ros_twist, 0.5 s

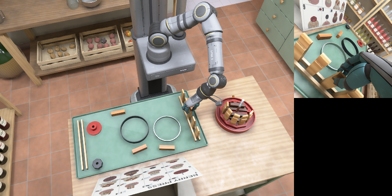R 451 58 101, 0 0 -100, 2 -100 0, 12, tips 13 28 104, 18 54 106, 4 52 105. Base. Camera 942 -228 1128, -51 8 -85, 24 97 -5

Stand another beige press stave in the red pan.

twist: {linear: {x: 0.000, y: 0.000, z: 0.000}, angular: {x: 0.00, y: 0.00, z: 0.00}}
gripper: {position: 0.000}
thumb: {thumb_x: 0.001, thumb_y: 0.026, thumb_z: -0.006}
index: {index_x: -0.002, index_y: -0.015, index_z: -0.002}
middle: {middle_x: 0.000, middle_y: -0.012, middle_z: -0.003}
cmd_vel: {linear: {x: 0.000, y: 0.000}, angular: {z: 0.000}}
